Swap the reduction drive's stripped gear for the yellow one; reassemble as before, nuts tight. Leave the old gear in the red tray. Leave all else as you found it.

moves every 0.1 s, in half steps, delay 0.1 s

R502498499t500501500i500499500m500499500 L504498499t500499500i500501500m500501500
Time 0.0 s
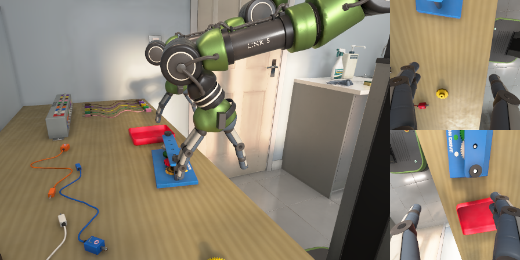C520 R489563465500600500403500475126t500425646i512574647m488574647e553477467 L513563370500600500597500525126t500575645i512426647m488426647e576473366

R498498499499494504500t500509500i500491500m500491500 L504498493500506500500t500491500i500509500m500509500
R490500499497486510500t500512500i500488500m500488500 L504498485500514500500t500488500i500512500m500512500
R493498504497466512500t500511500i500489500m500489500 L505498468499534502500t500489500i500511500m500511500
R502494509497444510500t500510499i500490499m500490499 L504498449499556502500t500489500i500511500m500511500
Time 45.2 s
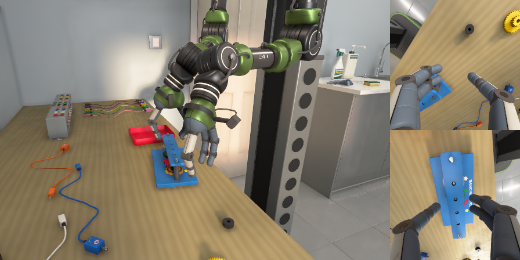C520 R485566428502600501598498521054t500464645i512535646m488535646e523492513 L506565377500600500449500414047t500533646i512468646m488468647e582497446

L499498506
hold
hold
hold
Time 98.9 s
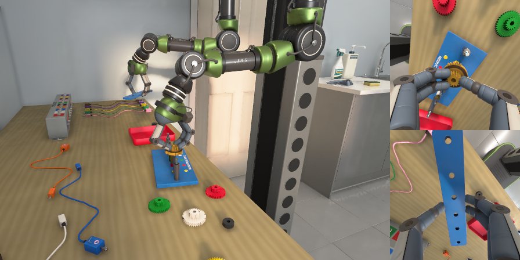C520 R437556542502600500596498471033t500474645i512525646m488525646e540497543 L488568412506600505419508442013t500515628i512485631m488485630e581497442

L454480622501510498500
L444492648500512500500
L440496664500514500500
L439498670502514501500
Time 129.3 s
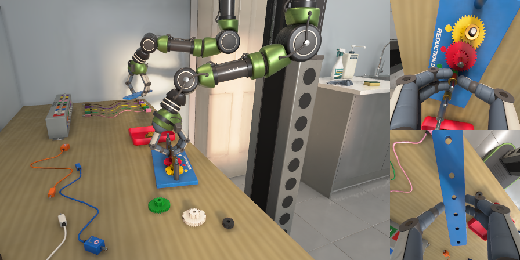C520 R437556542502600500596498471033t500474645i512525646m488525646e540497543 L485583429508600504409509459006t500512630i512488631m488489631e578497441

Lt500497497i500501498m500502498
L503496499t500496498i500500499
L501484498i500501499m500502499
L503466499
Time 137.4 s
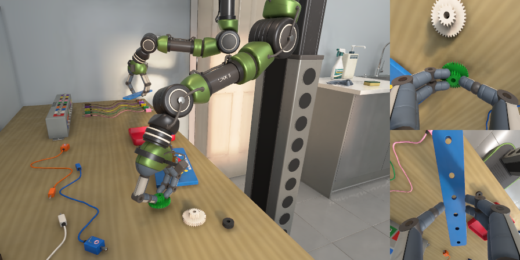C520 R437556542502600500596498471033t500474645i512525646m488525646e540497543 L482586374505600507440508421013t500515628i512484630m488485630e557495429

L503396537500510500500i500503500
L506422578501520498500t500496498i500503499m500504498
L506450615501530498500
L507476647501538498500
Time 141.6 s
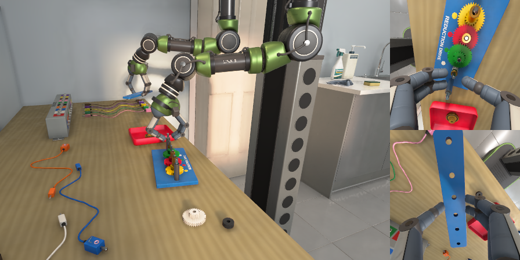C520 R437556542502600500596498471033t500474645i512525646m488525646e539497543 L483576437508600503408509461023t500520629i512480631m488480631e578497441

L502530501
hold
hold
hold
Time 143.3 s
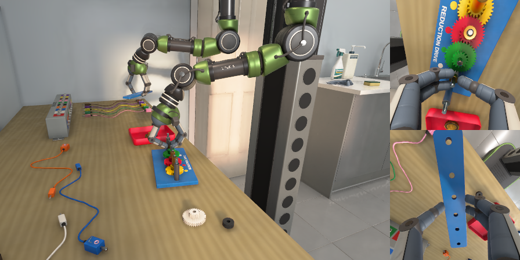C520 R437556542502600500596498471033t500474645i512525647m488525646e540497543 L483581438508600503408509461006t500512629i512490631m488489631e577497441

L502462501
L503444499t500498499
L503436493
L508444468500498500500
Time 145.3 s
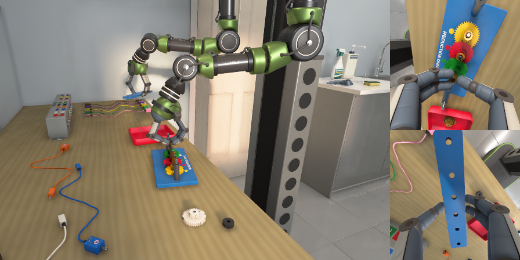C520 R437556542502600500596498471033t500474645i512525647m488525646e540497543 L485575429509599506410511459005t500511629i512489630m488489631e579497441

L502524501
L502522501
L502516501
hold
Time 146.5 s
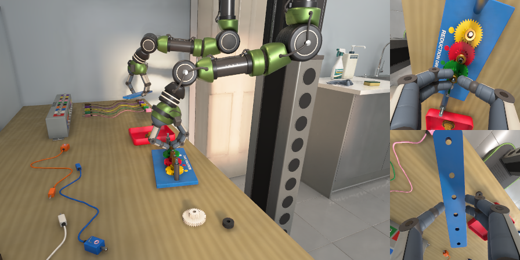C520 R437556542502600500596498471033t500474645i512525647m488525646e540497543 L485576429510599507410512458008t500513630i512488630m488488631e579497441

L529454410499474502500t500509500i500491500m500491500
L538474374497464501500m500493499
L545490347497454501500
L548496335496450500500
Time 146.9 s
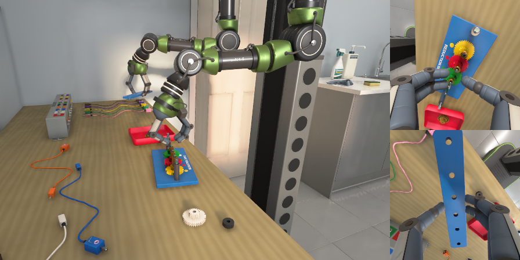C520 R437556542502600499596498471033t500474645i512525647m488525646e540497543 L489569415508599508417511446024t500521630i512480630m488480631e581497443

L550498329496448500500
L551498328496448500500
L551500328496448500500
L551506332496450500500
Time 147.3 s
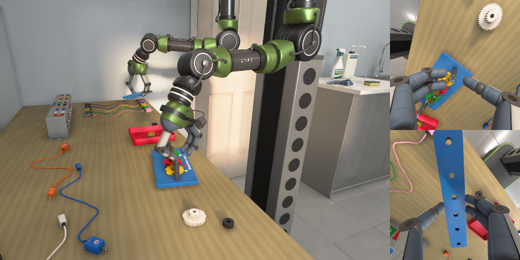C520 R437556542502600499596498471033t500474645i512525647m488525646e539497543 L495569392506599509432510427027t500522630i512479631m488479631e578497443

L545528356496456498500
L536554384496464498500
L523570427
L513568462
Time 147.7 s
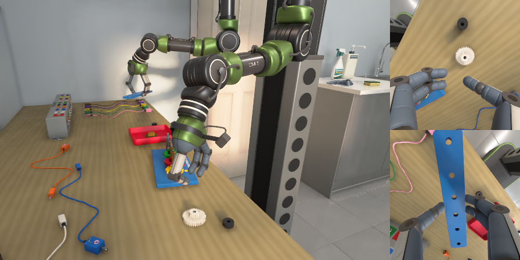C520 R437556542502600500596498471033t500474645i512525647m488525646e540497543 L503574367504600509454510412027t500522630i512479631m488479631e569497435

L506548487
hold
L502510501
hold
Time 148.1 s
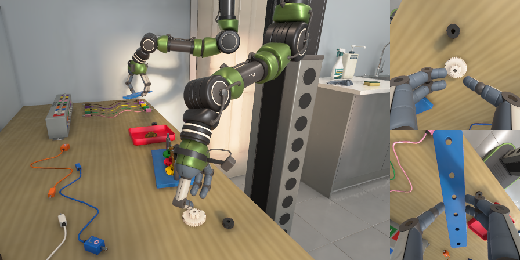C520 R437556542502600500596498471033t500474645i512525647m488525646e540497543 L503582364504600508456509411027t500522630i512479631m488479631e567497433

hold
hold
L502508501
L502518501
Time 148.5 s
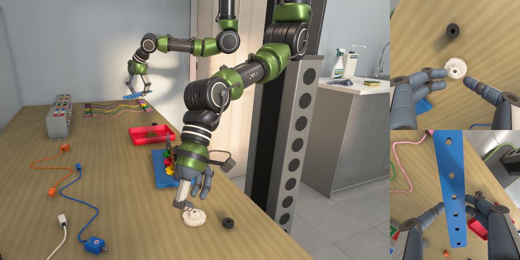C520 R437556542502600500596498471033t500474645i512525647m488525646e540497543 L503582364504600508456509411027t500522630i512479631m488479631e567497433

L502530501
L502538501
L502538501
Ri500482494m500484495 L502532501
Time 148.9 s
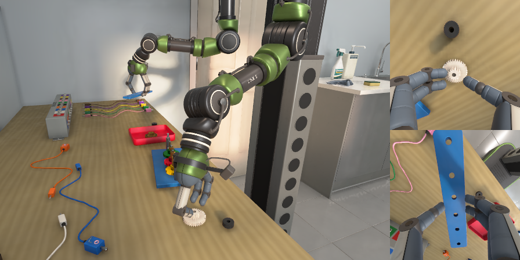C520 R437556542502600500596498471033t500474645i512525647m488525646e540497543 L503587364504600508456509411027t500522630i512479631m488479631e566496432

L502520501
hold
hold
hold
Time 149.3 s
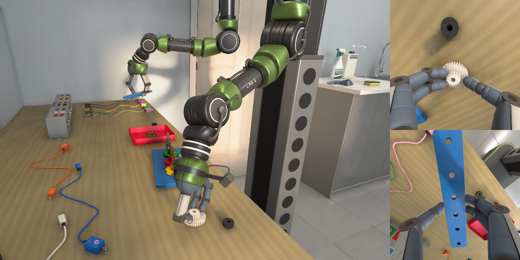C520 R437556542502600500596498471033t500474645i512525647m488525646e540497543 L503590364504600508456509411026t500522629i512479631m488479631e564496431

Lt500501500
hold
Lt500496500i500504500m500504500
Li500505500m500505500
Lt500496500i500505500m500505500
Lt500495500i500505500m500505500
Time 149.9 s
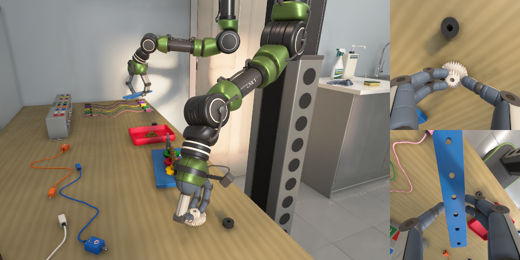C520 R437556542502600500596498471033t500474645i512525647m488525646e540497543 L503590364504600508456509411020t500519629i512482631m488482631e564496431

Li500505500m500505500
Lt500496500i500505500m500505500
Lt500499499i500501499m500501499
Lt500497498i500502498m500502498
Lt500495496i500503497m500503497
Lt500495497
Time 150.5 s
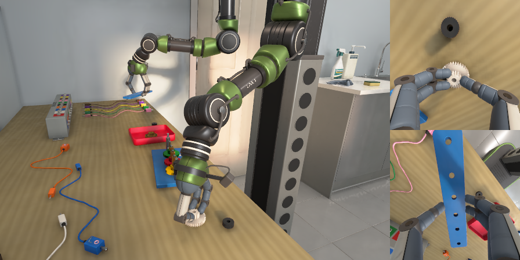C520 R437556542502600500596498471033t500474645i512525647m488525646e540497543 L504590364504600508456509411014t500516629i512485631m488485631e564496431

L502496501i500504498m500504498
L502478501
L502454501
L502422501
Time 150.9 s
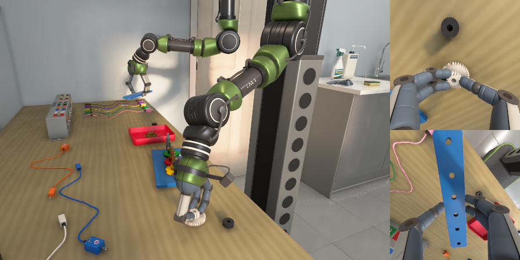C520 R437556542502600500596498471033t500474645i512525647m488525646e540497543 L504589364504600508456509411013t500515628i512485630m488485630e565496431

L499400506
L495392526500506500500
L486400553500514500500
L475428596500526500500
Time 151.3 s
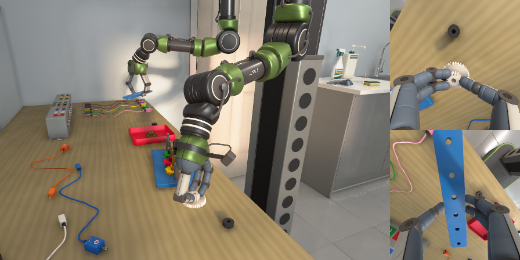C520 R437556542502600500596498471033t500474645i512525647m488525646e540497543 L503576364504600508456508411013t500515628i512485630m488485630e568497435

L465458633500536500500
L459482660500544500500
L456494671502548501500
L455498678502548501500
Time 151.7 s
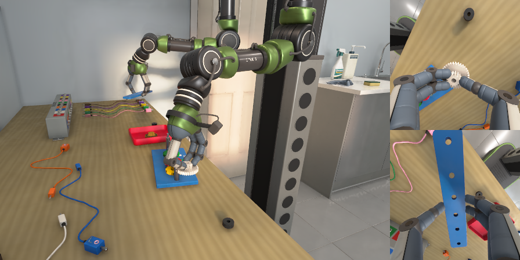C520 R437556542502600500596498471033t500474645i512525647m488525646e540497543 L497567385506600506439508421013t500515628i512485630m488485630e578497443

L452500679502548501500
L454500679502548501500
L453500677502548501500
L458504666503546499500
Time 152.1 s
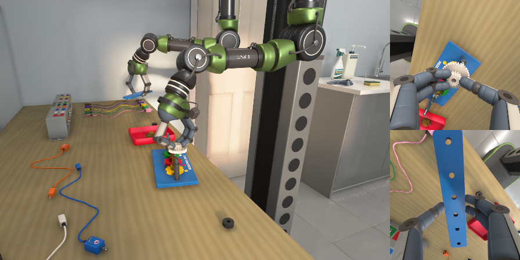C520 R437556542502600500596498471033t500474645i512525647m488525646e539497543 L490567413507600504421508439013t500515628i512485630m488485630e582497442

L462508648503542499500
L471518610502532501500
L481526575504520502500
L490524541504510502500
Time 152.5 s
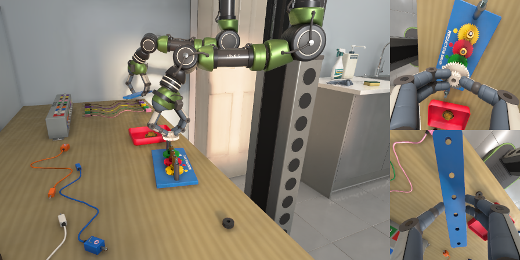C520 R437556542502600500596498471033t500474645i512525647m488525646e539497543 L484568434508600502410509458013t500515628i512485630m488485630e580497441

hold
hold
hold
hold
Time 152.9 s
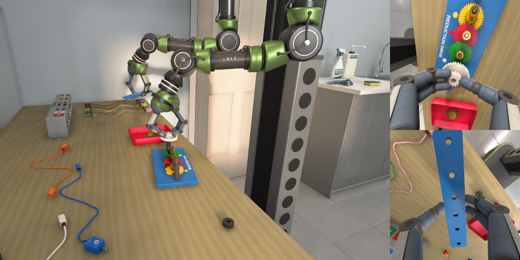C520 R437556542502600500596498471033t500474645i512525647m488525646e540497543 L483571438508600503409509460013t500515628i512485630m488485630e579497440

hold
L503502499501500498500
L504506500502500496500
L504508500
L504510500502500496500
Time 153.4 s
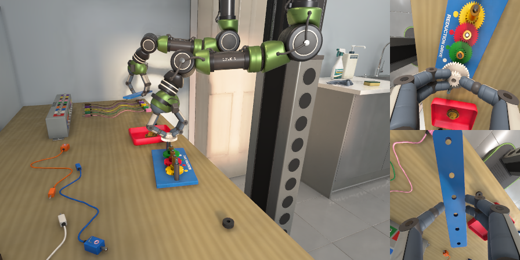C520 R437556542502600500596498471033t500474645i512525647m488525646e540497543 L483572438509599504409510460013t500515628i512485630m488485630e579497441

L503514499
L502516501
L502524501
L502532501
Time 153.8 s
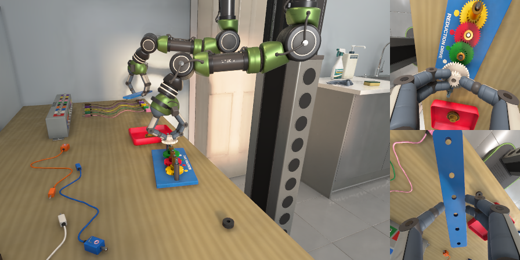C520 R437556542502600500596498471033t500474645i512525647m488525646e540497543 L483574438510599505409511460013t500515628i512485630m488485630e578497441

L503534499
L503528499
L503518499
hold
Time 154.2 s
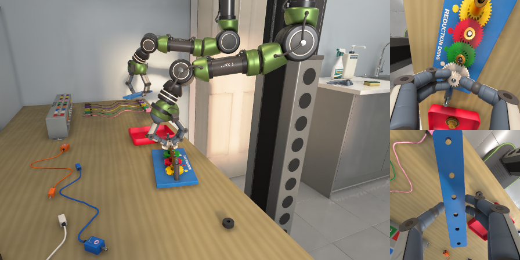C520 R437556542502600500596498471033t500474645i512525647m488525646e540497543 L483579438511599505409512461013t500515628i512485630m488485630e576497441

hold
hold
R507498485 Lt500497500i500503499m500503499
R515500467500496500500 L503498499500498500500t500499500i500501500m500501500
R528502436500492500500 L503484499t500501500i500499500m500499500
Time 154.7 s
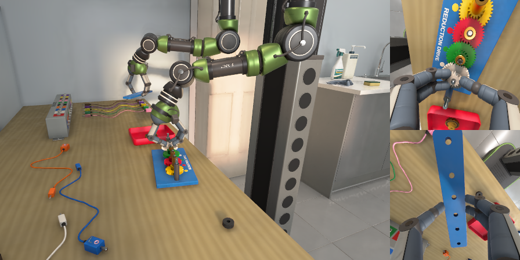C520 R438556541502600499596498471033t500474645i512525647m488525646e540497543 L483580438510599505409511460013t500515628i512485630m488485630e576497441

R539504410500488500500 L503464497500500500500t500502500i500498500m500498500
R550504387500486500500 L507434490502498501500t500503500i500496500m500496500
R556504374500484500500 L516414474502494501500t500504500i500495500m500496500
R559506369500484500500 L533422443499482502500t500512500i500488500m500488500
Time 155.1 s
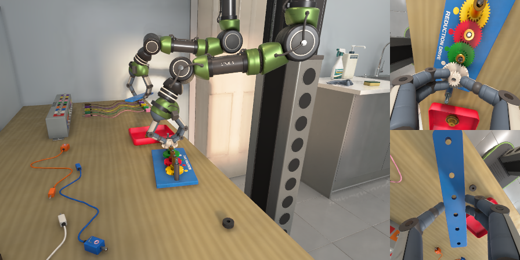C520 R442557530502600500597498476033t500474645i512525647m488525646e543496545 L483575438510599505409511460017t500517629i512483630m488483631e578497441

R558506366500484500500 L548444412497472505500t500514501i500486500m500487500
R560508367501484498500 L562470385496462505500i500489500m500489500
R559506364500482500500 L568486373495458506500
R559506364498482499500 L570494369493456506500t500503500
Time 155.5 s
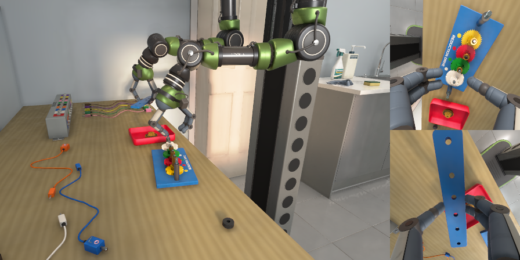C520 R452558507502600501599498486033t500474645i512525647m488525646e541496549 L490565424507600506416509447045t500531630i512469631m488470631e587496443

R559506364498482499500 L570498367493456506500
R559508364499484497500 L572500368493456506500
R559508364501484498500 L572500368493456506500
R558506366501484498500i500481493m500485496 L570500374491458505500
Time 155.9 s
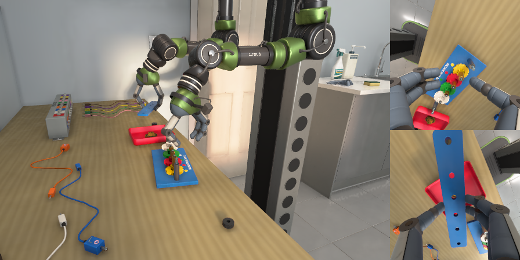C520 R461560485502600502600498495033t500474645i512525647m488525646e534497546 L501565403503600504431505428048t500533630i512468631m488468631e590496448

R559506364500482500500 L564500382492460503500
R558506366498482499500 L551500405493468501500
R560506365498482499500 L538500427495476502500
R560506367499484497500 L524500458496486500500
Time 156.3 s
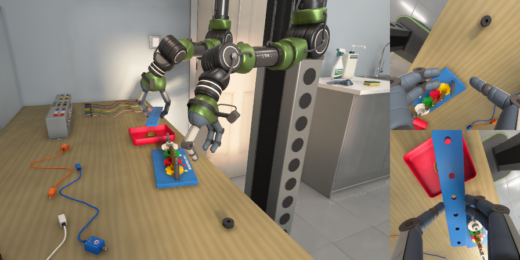C520 R470561464502600502600498505033t500474645i512525646m488525646e528497537 L510565385500600502447501415048t500533630i512468631m488468631e587496451

R560506367501484498500 L514498480
R558506366501484498500
R557506368500482500500
R555508376500484500500
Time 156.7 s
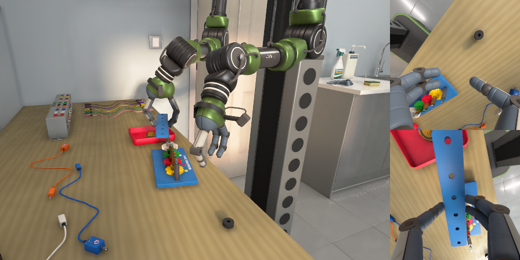C520 R479563443502600503599497513033t500474645i512525646m488525646e524495522 L512565381500600500451500413048t500533630i512468631m488468631e587496451

R550514388498486499500
R536524422498490499500
R522532453
R511526481
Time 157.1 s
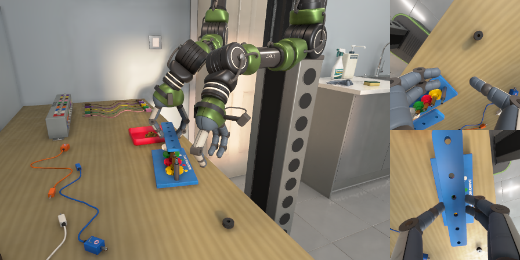C520 R486566426502600504598497521033t500474645i512525646m488525646e523491509 L512565381500600500451500413048t500533630i512468631m488468631e587496451

R504514495
hold
R501500503
hold
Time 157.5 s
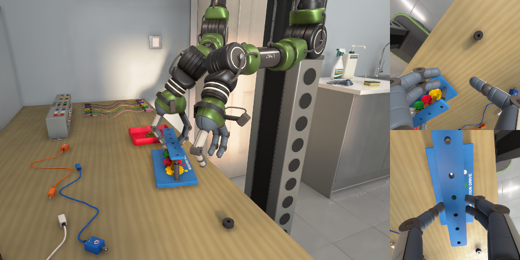C520 R487569424502600503598497521033t500474645i512525646m488525646e522490508 L512565381500600500451500413048t500533630i512468631m488468631e587496451

hold
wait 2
R500498504
L500498504
hold
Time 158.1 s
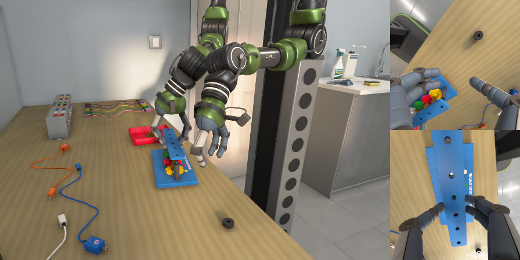C520 R487569424502600503598497521033t500474645i512525646m488525646e522490508 L512565381500600500451500413048t500533630i512468631m488468631e587496451

R500496504
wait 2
R501498503
hold
Lt500502502i500498502m500498502
Lt500511510i500489510m500489510
Lt500526516i500474516m500474516
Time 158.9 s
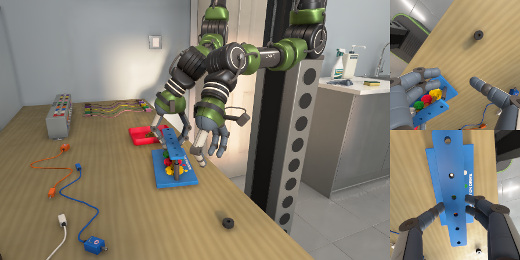C520 R486569425502600503598497521033t500474645i512525646m488525646e522490508 L512565381500600500451500413051t500535631i512467632m488467632e587496451

Lt500535513i500469513m500469513
Lt500529506i500474506m500474506
Lt500517501i500483501m500483501
Li500491500m500491500
